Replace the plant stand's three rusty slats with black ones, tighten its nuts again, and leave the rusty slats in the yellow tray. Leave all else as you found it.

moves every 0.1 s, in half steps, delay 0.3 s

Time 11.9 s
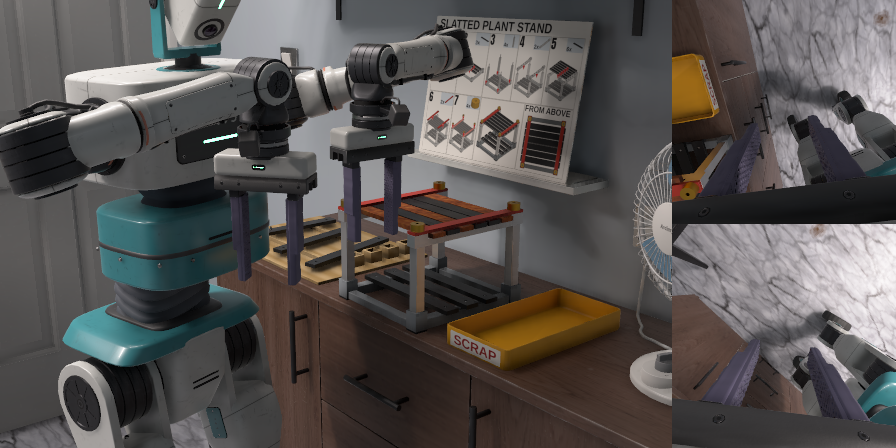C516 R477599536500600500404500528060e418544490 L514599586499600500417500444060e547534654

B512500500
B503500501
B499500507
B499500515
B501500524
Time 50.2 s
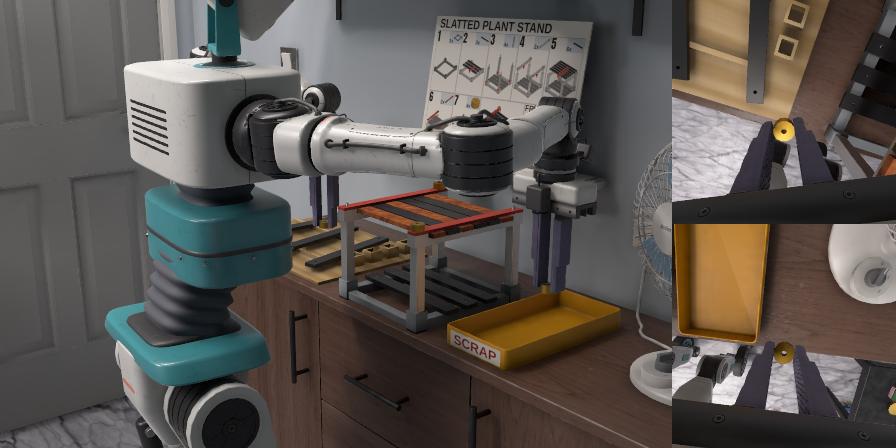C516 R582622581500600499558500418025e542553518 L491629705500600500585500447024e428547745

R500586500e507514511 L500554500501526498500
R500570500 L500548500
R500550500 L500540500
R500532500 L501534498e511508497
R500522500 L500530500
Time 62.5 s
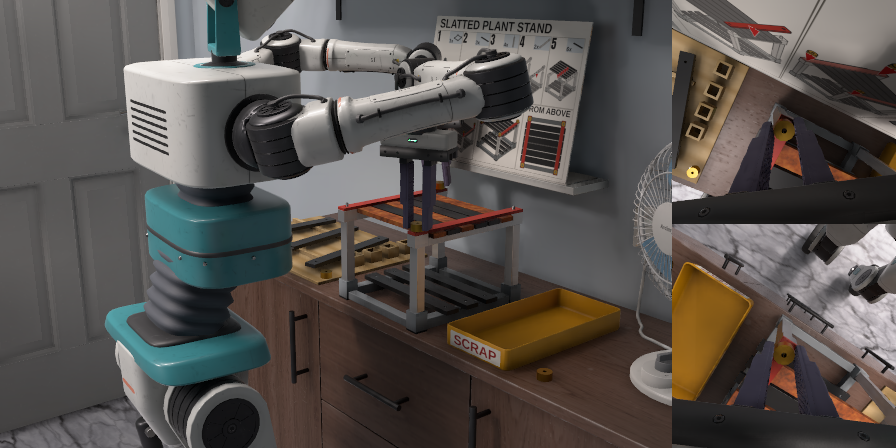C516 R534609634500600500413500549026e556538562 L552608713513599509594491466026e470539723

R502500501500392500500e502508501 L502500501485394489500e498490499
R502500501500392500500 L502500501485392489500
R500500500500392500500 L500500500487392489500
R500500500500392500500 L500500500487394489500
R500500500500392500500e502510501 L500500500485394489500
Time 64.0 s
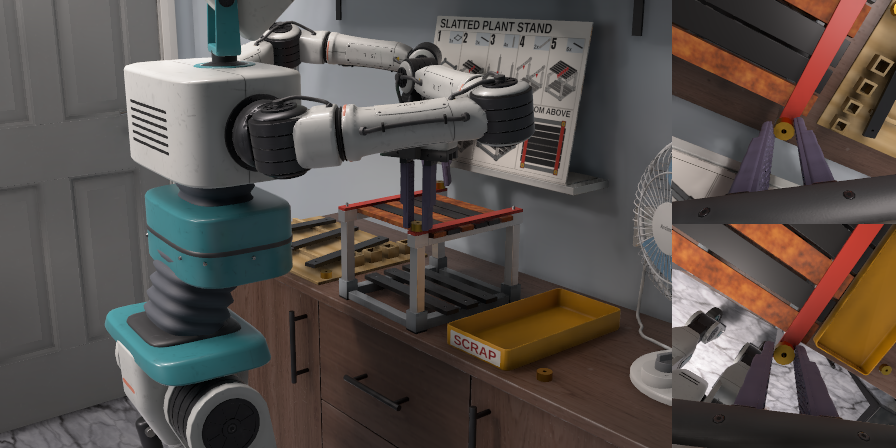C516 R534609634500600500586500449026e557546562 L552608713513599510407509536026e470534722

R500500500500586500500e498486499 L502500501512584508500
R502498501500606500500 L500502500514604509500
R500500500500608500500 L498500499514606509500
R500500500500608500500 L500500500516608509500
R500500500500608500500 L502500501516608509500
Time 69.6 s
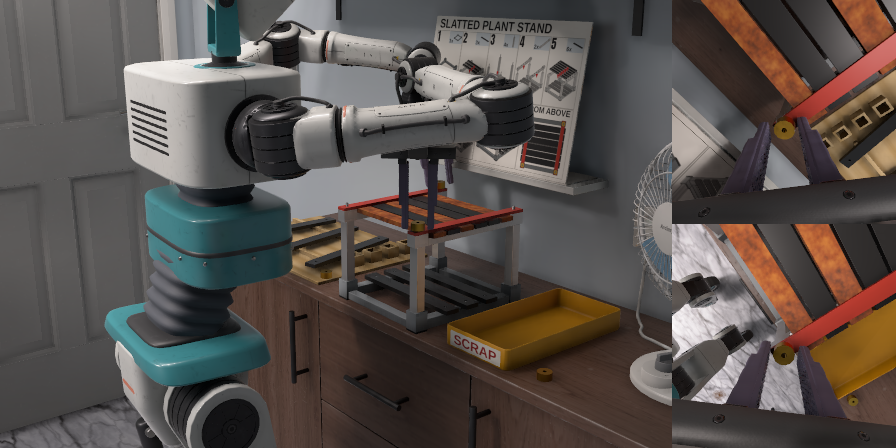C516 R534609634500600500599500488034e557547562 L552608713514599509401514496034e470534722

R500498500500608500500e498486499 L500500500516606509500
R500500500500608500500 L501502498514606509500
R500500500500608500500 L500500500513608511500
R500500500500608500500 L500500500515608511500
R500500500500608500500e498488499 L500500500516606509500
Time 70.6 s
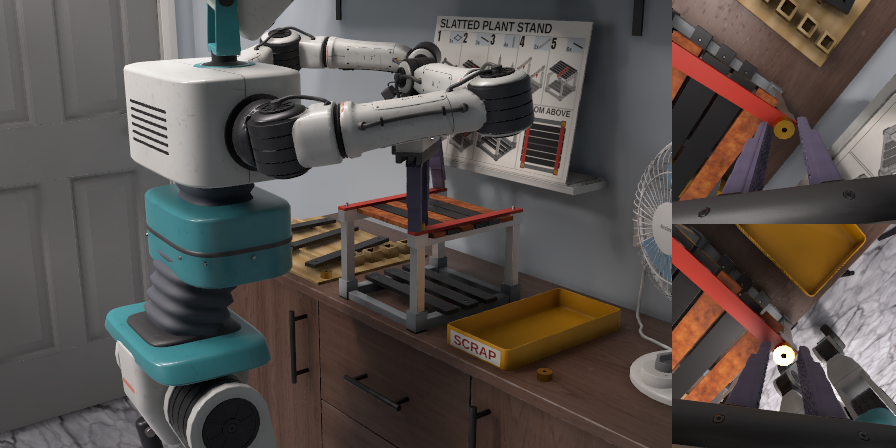C516 R534609633500600500457500410034e557543562 L552608713514599509526488596034e470538723

R500500500500608500500 L499500502515606511500
R499500502500608500500 L500500500515606511500
R500500500500610500500 L501500498513606511500
R500500500500610500500 L500500500513606511500
R500500500500608500500e496484499 L499500502516608509500
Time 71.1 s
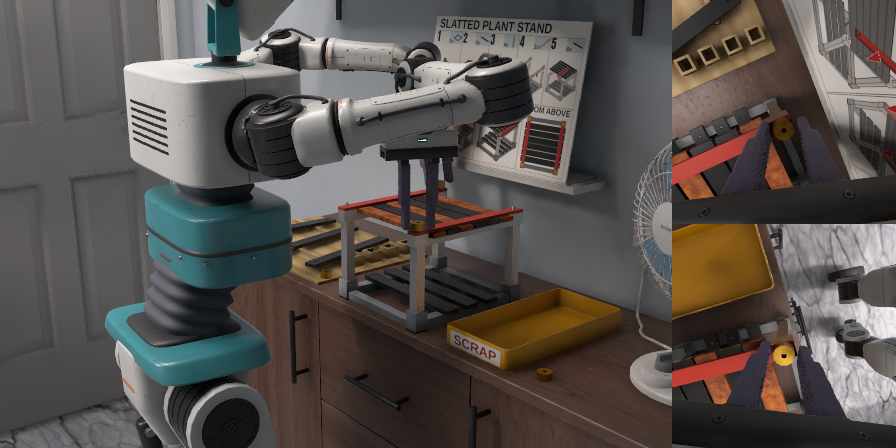C516 R534609634500600500400500491034e556539562 L552608713514599509596484525034e470539723

R500500500500608500500 L499500502516608509500
R500500500500608500500 L500500500516606509500
R500500500500608500500 L501500498516606509500
R500500500500600500489 L500500500513600511489
R500500500500566500500e495486503 L500500500508566507500
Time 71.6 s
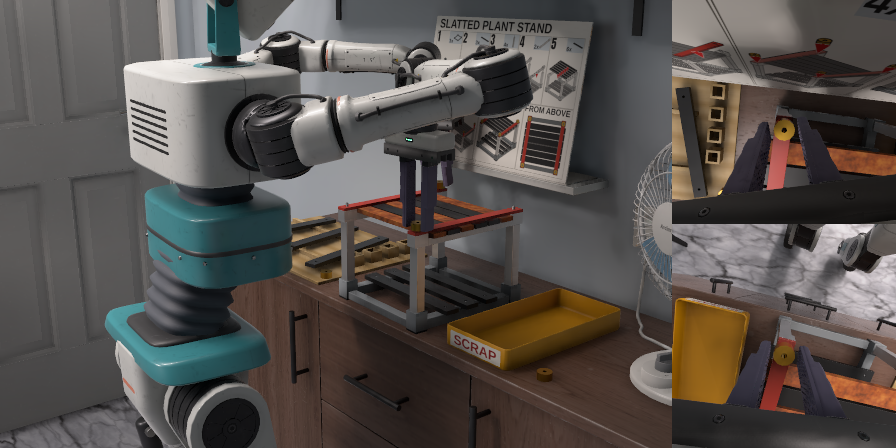C516 R534609634500600500442500581034e555536562 L552608713514599509571497430034e470540724

R500500500500520500500 L500500500504520501500e501492498
R500500500500462500500 L500500500495462496500
R500500500500414500500 L500500500488416492500
R500500500500396500500 L500500500486396491500
R500500500500392500500 L500500500484394491500
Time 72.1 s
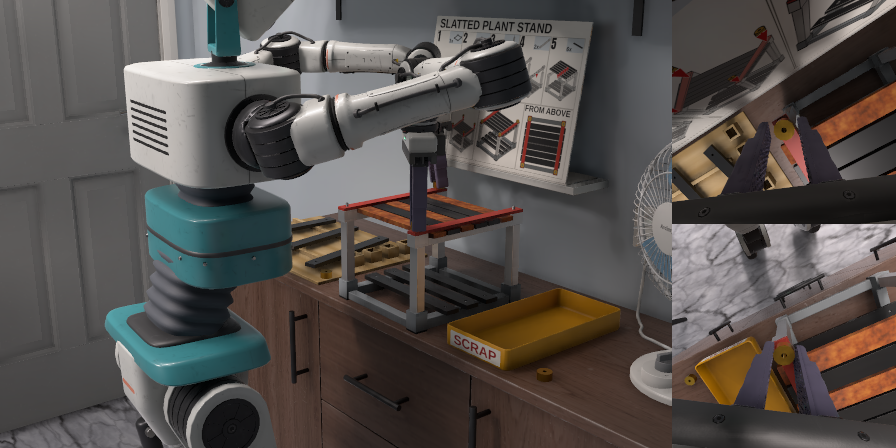C516 R534609634500600500497500600025e554533561 L552608713514599509520506402034e470541724

R500500500500392500500e503508499 L500500500485394489500
R500500500500392500500 L500500500485392489500
R500500500500390500500 L500500500484392491500
R500500500500390500500 L500500500484394491500
R500500500500392500500 L500500500485394489500e498488499
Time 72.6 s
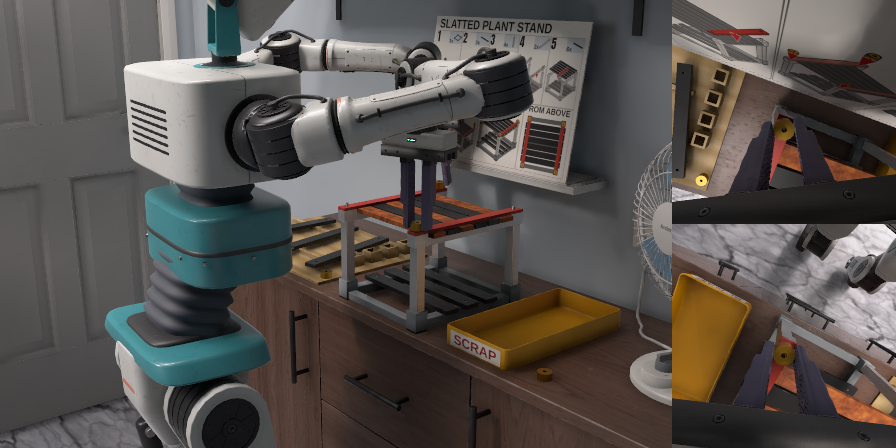C516 R534609634500600500418500557025e555537562 L552608713514599510590492457026e470540723

R500500500500392500500 L500500500485392489500
R502500501500392500500e503508499 L501500498485392489500
R502500501500392500500 L503500499485394489500
R500500500500392500500 L502500501485394489500
R500500500502392501500 L500502500487394489500
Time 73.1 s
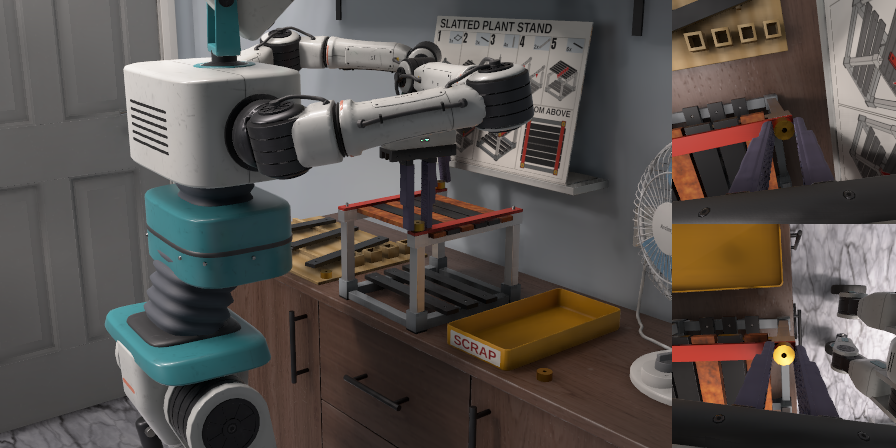C516 R534609634500600500409500458025e556541562 L552607713513599509581484556026e470538723

R500500500502392501500e500508500 L500502500486394491500
R502500501500392500500 L500502500484392491500
R502500501500390500500 L500500500485392489500
R500500500500390500500e501504498 L502500501485394489500
R500500500500392500500 L502500501484394491500e499490496
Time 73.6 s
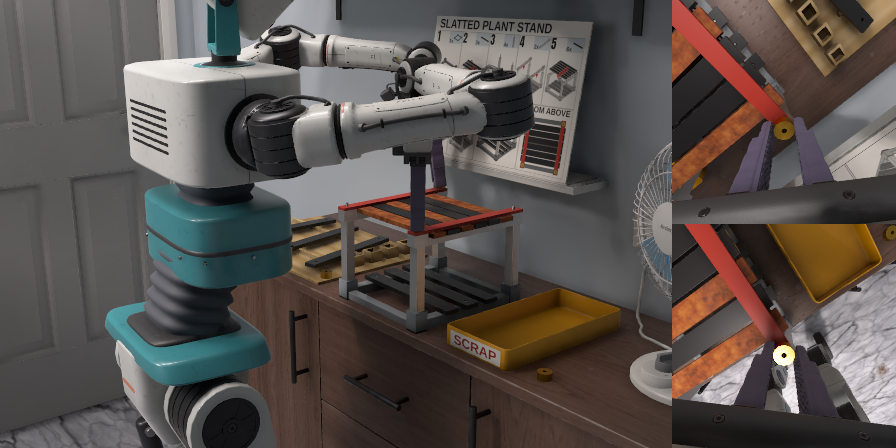C516 R534609633500600500489500401025e557544562 L552607713513599509494491599025e470537723

R500500500500392500500 L500498500486392491500
R500500500500392500500 L500498500487392489500
R500500500501398498509 L500498500487400489509
R500500500500434500500 L500500500490434493500
R500500500500480500500 L500500500497480497500
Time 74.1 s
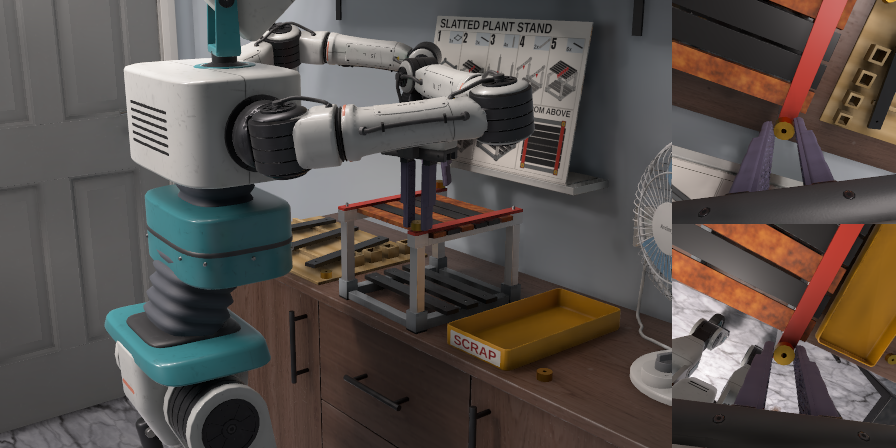C516 R534609634499600500586500449025e557546562 L552608713513599510407509537025e470535722

R500500500500538500500 L500500500505538504500
R500500500500586500500e499488497 L500500500512584508500
R502500501500606500500 L500502500513604511500
R500500500500608500500 L500500500513606511500
R500500500500608500500 L500500500516606509500
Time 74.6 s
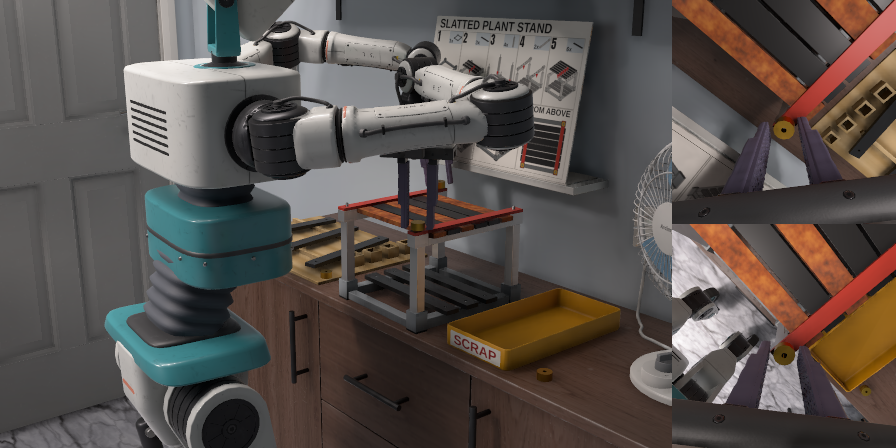C516 R534609634500600500593500464034e557547562 L552607713514599509403512520034e470534722

R500500500500608500500e498488499 L500500500516608509500
R500500500500608500500 L500500500516608509500
R500500500500608500500 L500500500514606509500
R500500500500608500500 L500500500513606511500
R500500500500608500500e497488501 L500500500515606511500
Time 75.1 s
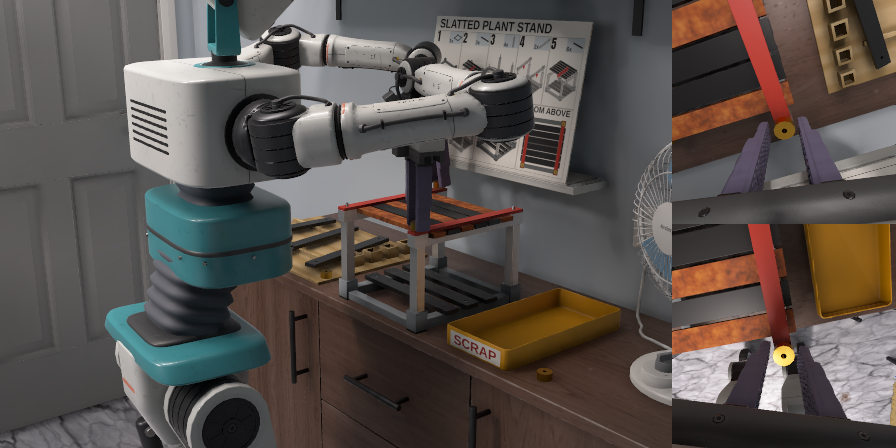C516 R534609634500600500517500402034e557544562 L552607713514599509466496594034e470536723

R500500500500608500500 L500500500516608509500
R500500500500608500500 L500500500514608509500
R500500500500608500500e496484499 L500500500513606511500e500500500
R500498500500608500500 L500500500515606511500
R500500500500608500500 L500500500516606509500
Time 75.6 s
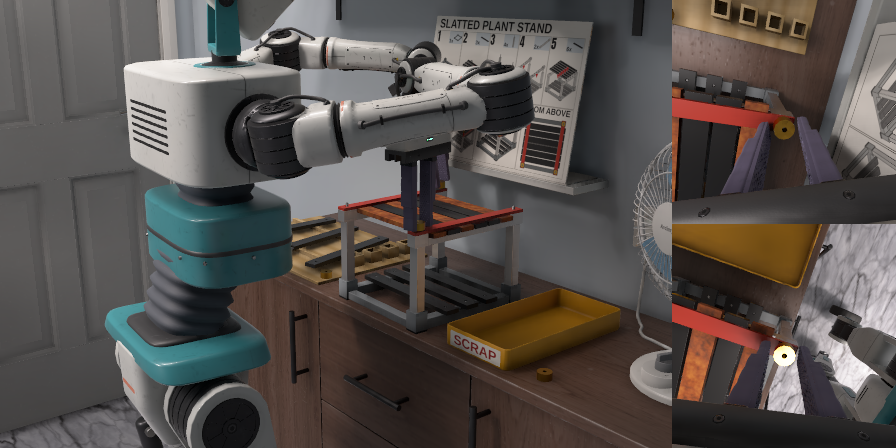C516 R534609634500600500431500427034e556542562 L552607713514599509555484582034e470538723

R500500500500608500500 L500500500516606509500
R500500500500608500500 L500500500514608509500
R498500499500608500500e496484499 L500500500513608511500
R498500499500608500500 L500502500515606511500
R500500500500608500500 L500500500516606509500
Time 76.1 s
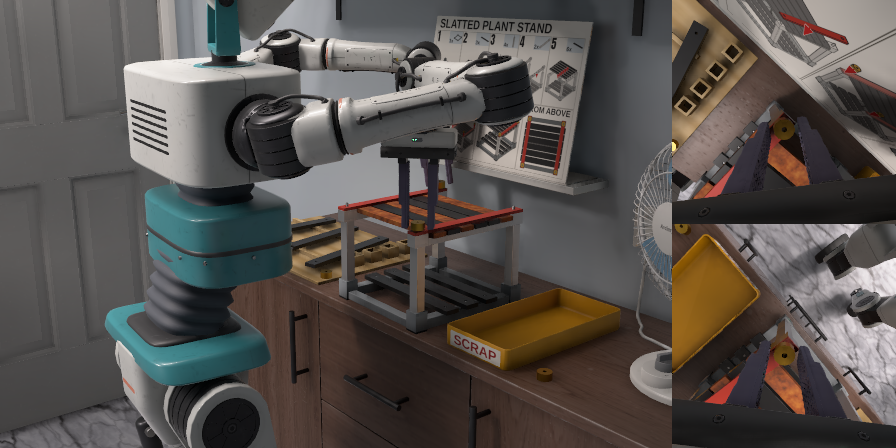C516 R534609634500600500405500532034e556539562 L552607713514599509598488484034e470539723

R502500501500608500500 L500500500516606509500
R500500500500602500489e494484504 L500500500514600509489
R500500500500566500500 L500500500508566507500
R500498500500528500500 L499500502505528504500
R500500500 L500500500502508501500
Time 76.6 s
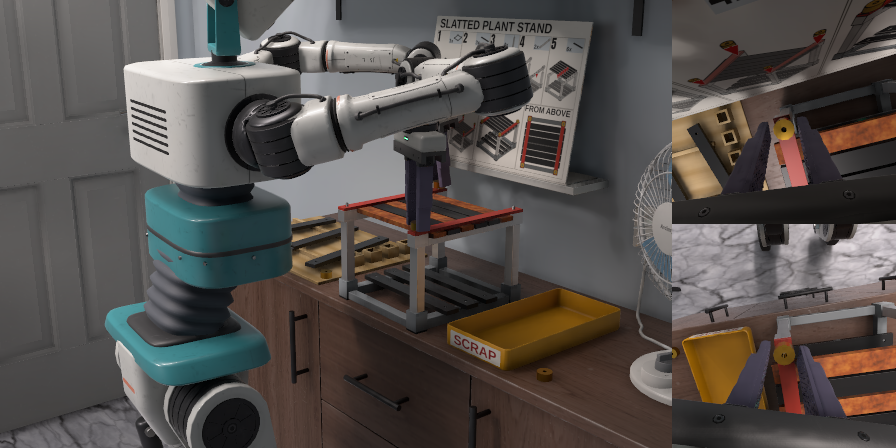C516 R534609634500600500469500595034e555535561 L552607713514599509547502412034e470541724

hold
hold
hold
hold
R500500500500454500500 L500500500495454496500e501490496
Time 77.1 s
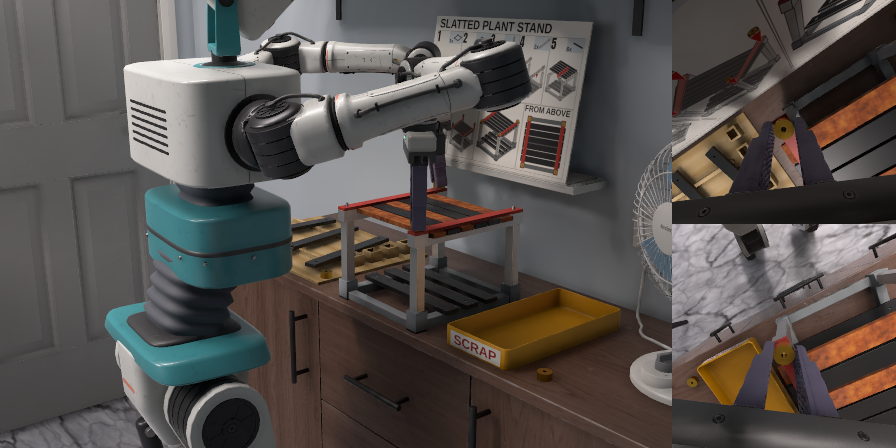C516 R534608634500600500500500600026e555533561 L552607713514599509517506402025e470541724

R500500500500408500500 L500500500488410492500
R500500500500394500500 L500500500485394489500
R500500500500394500500e503508499 L500500500485392489500
R500500500500392500500 L500500500484394491500
R500500500500390500500 L501500498484394491500
R500500500500392500500 L500500500485392489497
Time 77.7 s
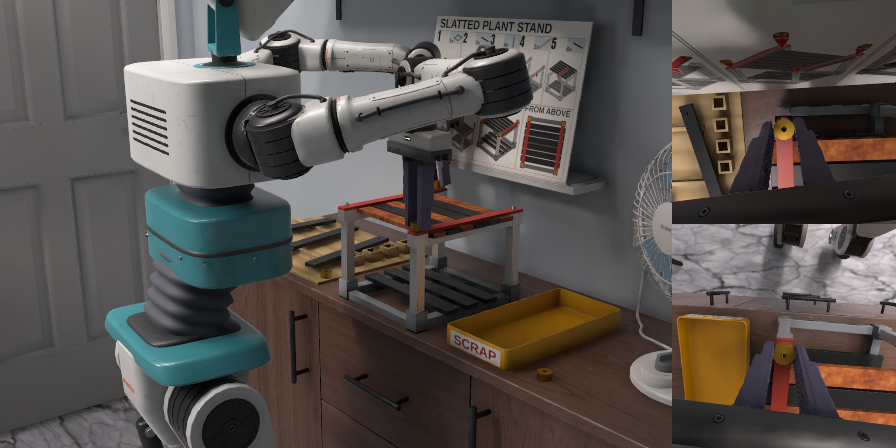C516 R534608634500600500448500585026e555536562 L552607713514599509566498425026e470540724

R500500500500392500500 L502500501485392489500
R500500500500392500500e503508499 L502500501485394489500
R502500501500392500500 L500502500485394489500
R502500501500392500500 L500502500485392489500
R502500501500392500500 L502502501485392489500e499490497
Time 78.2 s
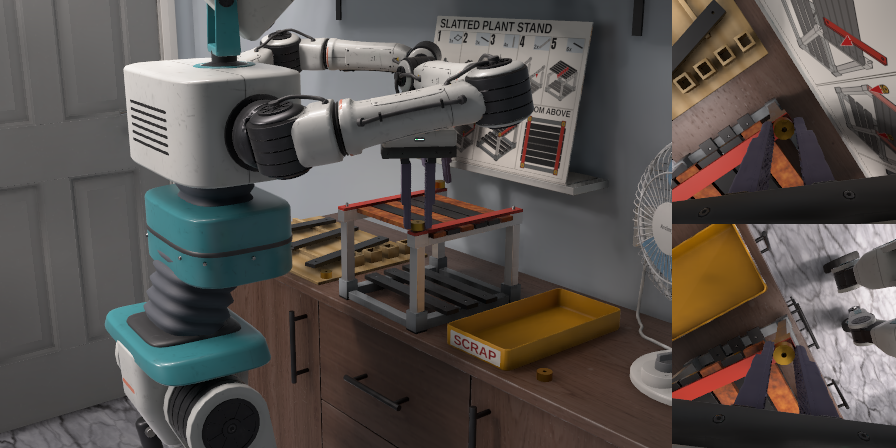C516 R534608634500600500401500488026e556540562 L552607713513599509595485528026e470539723

R500500500500390500500 L502502501485394489500
R500502500500390500500e501504496 L500502500486394491500
R500502500500392500500 L500502500484394491500
R500500500500392500500 L500500500484394491500
R502500501500392500500 L502500501484392491500
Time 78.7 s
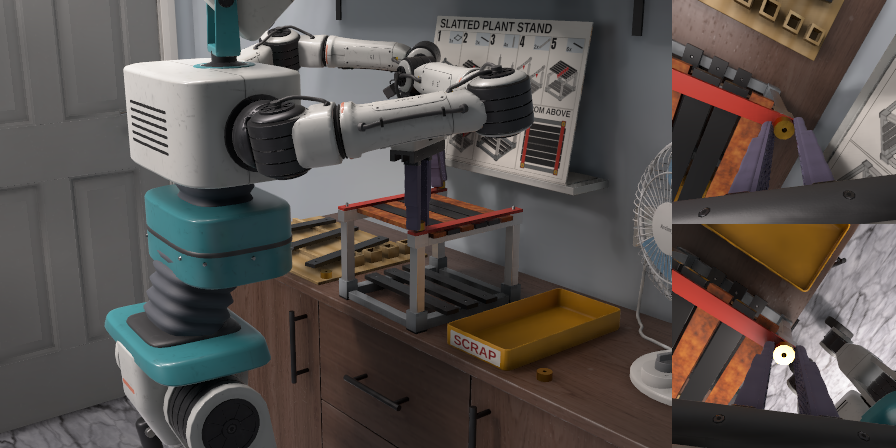C516 R534608634500600500460500408026e557543562 L552607713514599509524488596026e469537723

R502500501500392500500 L502500501487392489500
R500500500500392500500e501508503 L500500500487392489500
R500502500500392500500 L500500500484394491500
R500502500500392500500 L500500500484394491500
R500500500500398500509e500502500 L500500500486400491509
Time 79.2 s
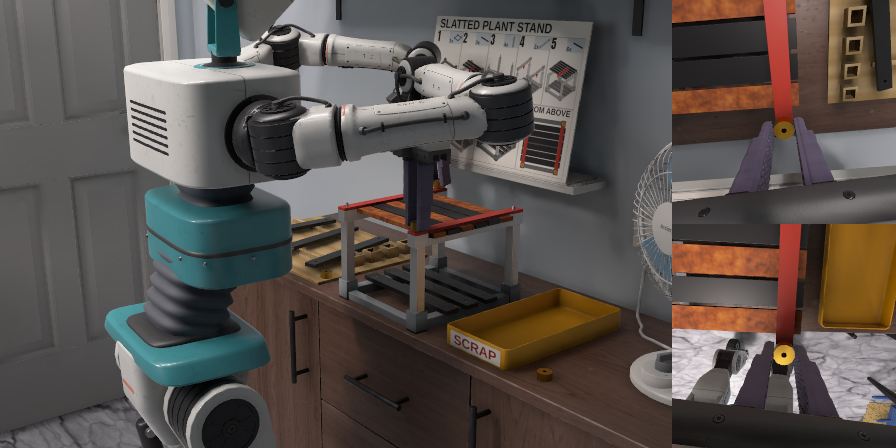C516 R534608634500600500558500418026e557546562 L552607713514599510429503571025e470536722

R500502500500432500500 L500500500492434493500e499490497
R500502500500478500500 L500500500497480497500
R500502500500538500500 L502500501504538501500
R500500500500586500500 L502500501510584507500
R500498500500606500500 L500500500516602509500
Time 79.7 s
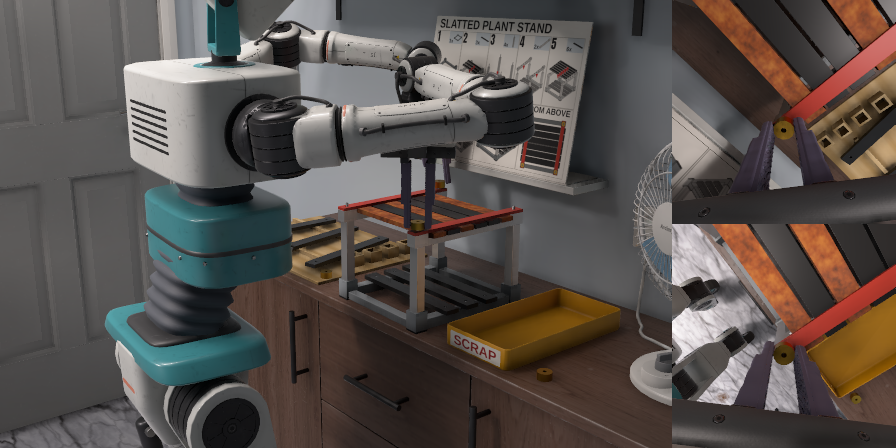C516 R534608634500600500599500486029e557547562 L552607713513599510401514498025e470534722

R500500500500608500500 L501502498516606509500
R500500500500608500500 L500502500516608509500
R500500500500608500500e498488499 L500500500514608509500
R500500500500608500500 L500498500513606511500
R500500500499608502500 L500500500515606511500
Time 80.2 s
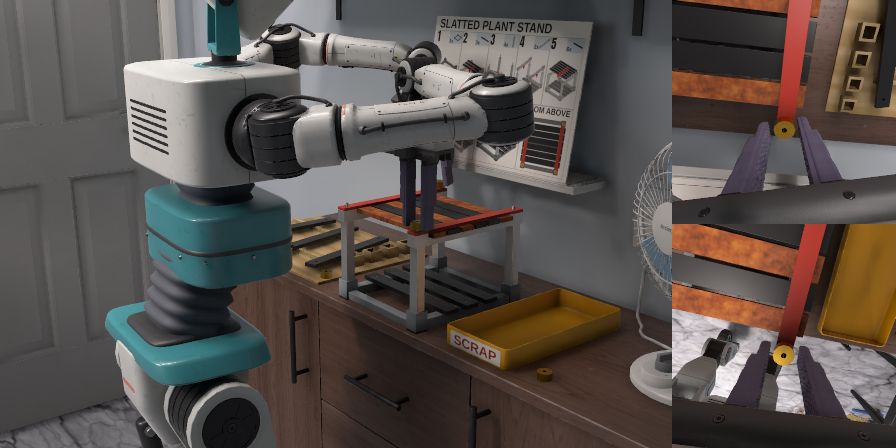C516 R534608634500600500556500417035e557546562 L552607713514599509431503573034e470536722

R500500500499608502500e497488501 L500502500516606509500
R500500500500610500500 L500500500516608509500
R499498502500610500500 L499498502514608509500e497496501
R500500500500608500500 L500500500513606511500
R500500500500608500500 L500500500516606509500
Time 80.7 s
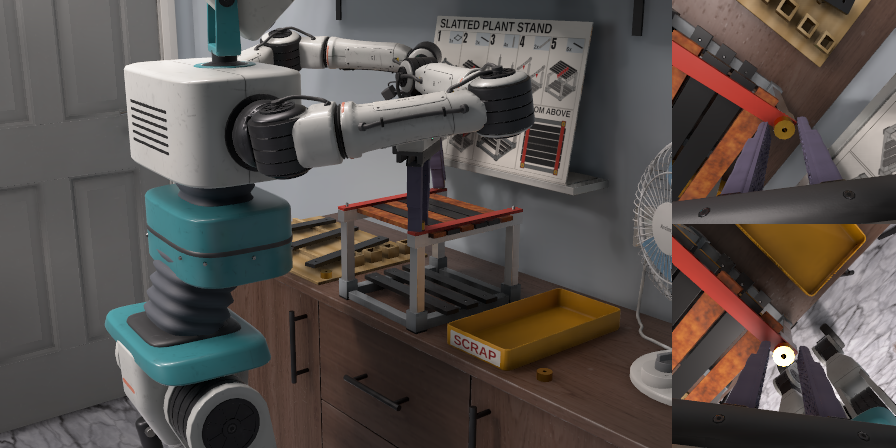C516 R534609633500600500467500406035e557543562 L552608713514599509516489598034e470538723

R500500500500608500500e496482499 L500502500516606509500
R500500500500608500500 L500500500515606511500
R500500500500608500500 L500500500515608511500
R500500500500608500500 L500500500514608509500
R500500500500608500500 L500500500514606509500
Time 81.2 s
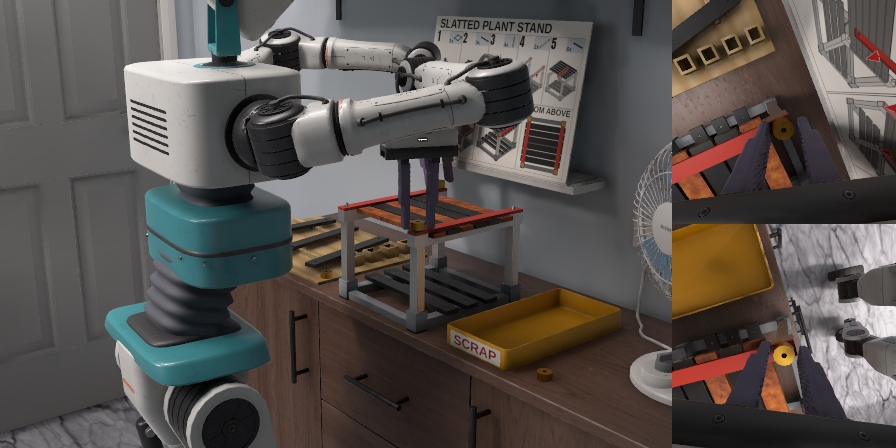C516 R534608634500600500400500491035e556539562 L552607713514599509595484525034e469538723

R500500500500608500500 L500500500516606509500
R500500500498608499500e496480499 L500500500515606511500
R500500500498608499500 L500500500515606511500
R500500500500602500489 L500500500514600509489
R500500500500566500500 L500500500509566505500
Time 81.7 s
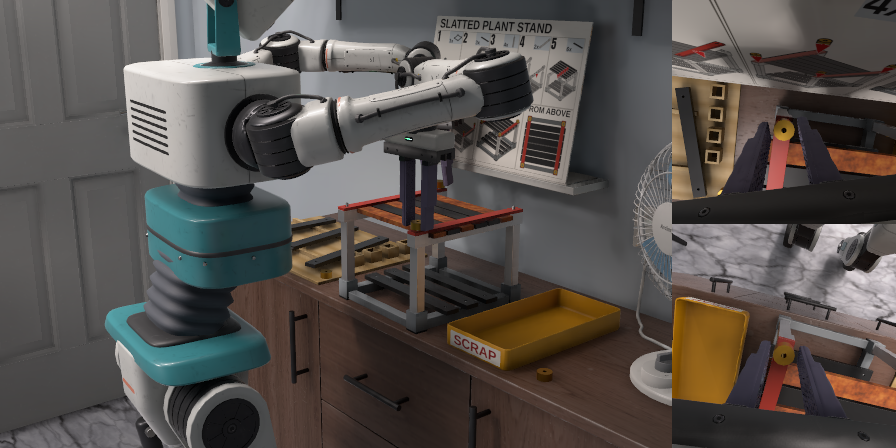C516 R534608633500600500442500581035e555537561 L552607713514599509571496430034e469540724

R500500500500520500500 L500500500504520501500
R500500500500462500500 L500500500497462497500
R500500500500414500500 L500500500488416492500e501490498
R500500500500394500500 L500500500484398491500
R500500500500392500500e503510499 L500500500484394491500
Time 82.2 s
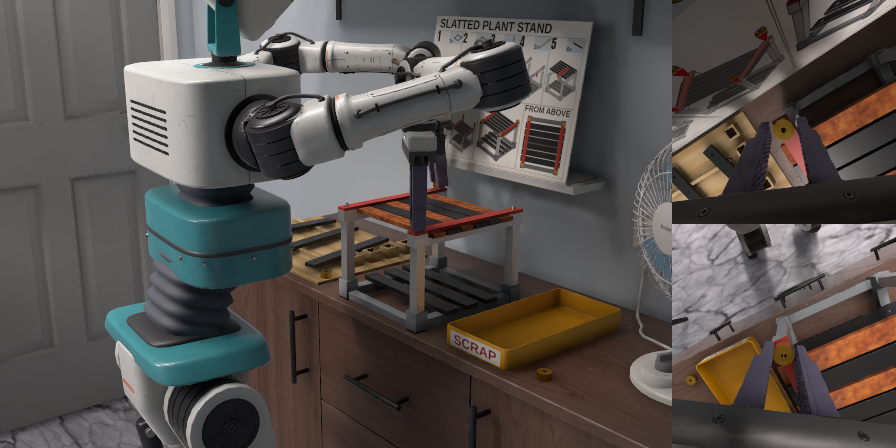C516 R534608634500600500497500600026e555534562 L552607713514599509520506402033e470541724

R500500500500392500500 L500500500484392491500
R500500500500392500500 L500500500485392489500
R500500500500392500500 L500500500485394489500
R500500500500392500500e503510499 L500500500485394489500
R500500500500392500500 L501500498484392491500
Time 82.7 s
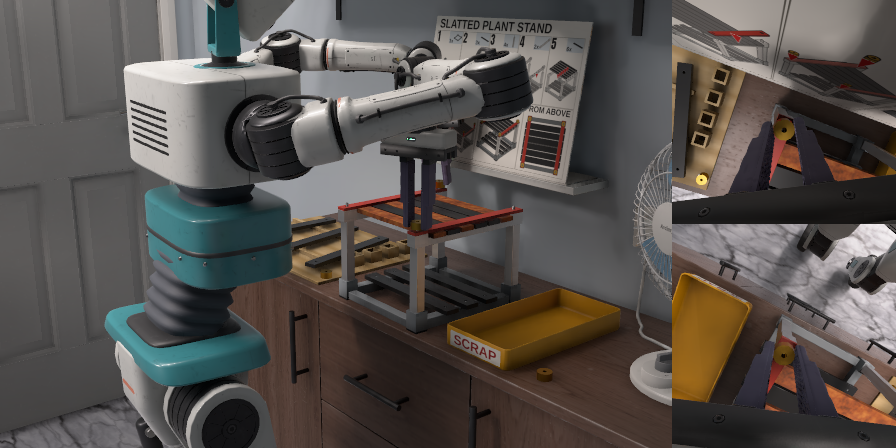C516 R534608634500600500412500548025e555537562 L552607713513599509594490467026e470540723

R500500500500392500500 L501500498485392489500
R502500501500390500500e503510499 L502500501485394489500e498490499
R502500501500390500500 L502500501485394489500
R502500501500392500500 L502500501485392489500
R500500500500392500500 L500502500485392489500
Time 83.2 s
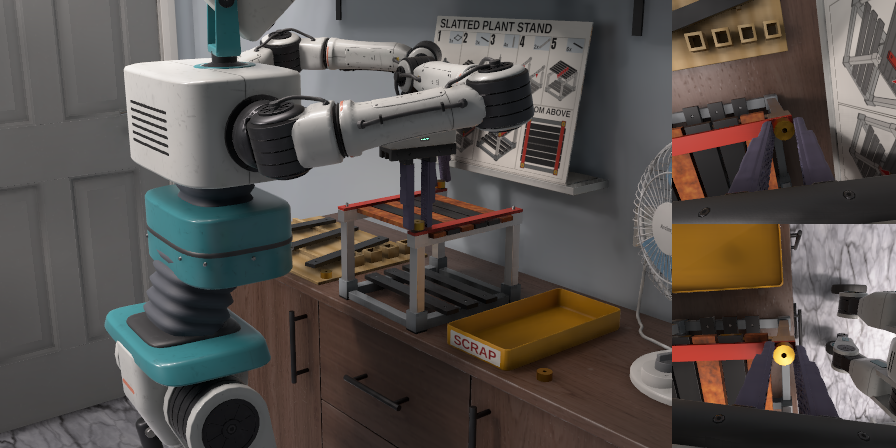C516 R534608634500600500414500449025e556541562 L552607713513599509575484564026e470539723

R500500500500392500500e501508503 L500502500487394489500
R500500500500392500490 L500502500486394491490
R500500500500392500490 L500502500484394491490
R500500500500392500490e501504498 L502500501485392489490
R500500500500392500500 L502500501485392489500
